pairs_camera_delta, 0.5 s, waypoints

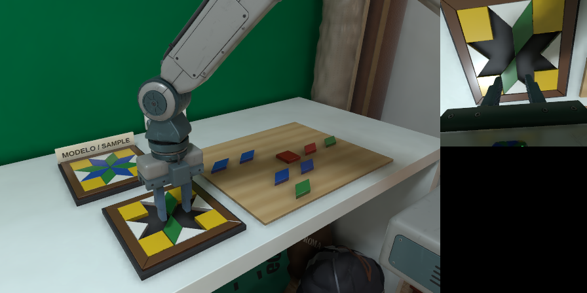R -88 121 599, 0 90 43, 83 -24 50, 40. Base. Camera 418, 0 -91 -42

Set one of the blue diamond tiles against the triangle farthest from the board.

position x=+52 y=-82 z=+127 rotation rx=+0.1 ry=+28.6 rz=+13.5 grip=+5
